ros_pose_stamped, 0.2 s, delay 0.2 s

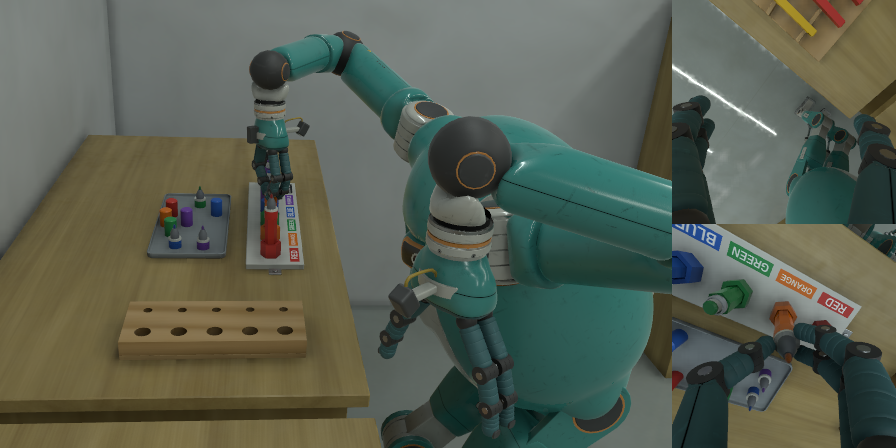R 386 -262 118, -2 3 -100, -47 88 4, 15, tips 0 -16 145, 12 16 147, -12 16 146. L 239 498 215, 0 0 -100, 57 -82 0, 126, tips 0 75 145, 12 -74 147, -12 -74 147. Base. Camera 434 1098 653, -12 -91 -40, -99 11 5
right_pose: {position: {x: 0.3862, y: -0.2622, z: 0.1177}, orientation: {x: 0.245, y: -0.969, z: -0.018, w: 0.005}}
right_gripper: {position: 0.0150}
right_thumb: {thumb_x: 0.0000, thumb_y: -0.0161, thumb_z: 0.1451}
right_index: {index_x: 0.0115, index_y: 0.0165, index_z: 0.1466}
right_middle: {middle_x: -0.0115, middle_y: 0.0156, middle_z: 0.1459}
left_pose: {position: {x: 0.2393, y: 0.4976, z: 0.2147}, orientation: {x: -0.955, y: -0.297, z: 0.000, w: 0.000}}
left_gripper: {position: 0.1261}
left_thumb: {thumb_x: 0.0000, thumb_y: 0.0751, thumb_z: 0.1455}
left_index: {index_x: 0.0115, index_y: -0.0741, index_z: 0.1465}
left_middle: {middle_x: -0.0115, middle_y: -0.0741, middle_z: 0.1465}
base: {forward: 0.0000, left: 0.0000, turn_left: 0.000}

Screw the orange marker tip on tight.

right_pose: {position: {x: 0.3845, y: -0.2622, z: 0.1177}, orientation: {x: -0.215, y: -0.976, z: -0.018, w: -0.003}}
right_gripper: {position: 0.0002}
right_thumb: {thumb_x: 0.0000, thumb_y: -0.0045, thumb_z: 0.1400}
right_index: {index_x: 0.0115, index_y: 0.0063, index_z: 0.1431}
right_middle: {middle_x: -0.0115, middle_y: 0.0079, middle_z: 0.1436}
left_pose: {position: {x: 0.2392, y: 0.4978, z: 0.2148}, orientation: {x: -0.955, y: -0.297, z: 0.000, w: 0.000}}
base: {forward: -0.0001, left: 0.0000, turn_left: 0.000}
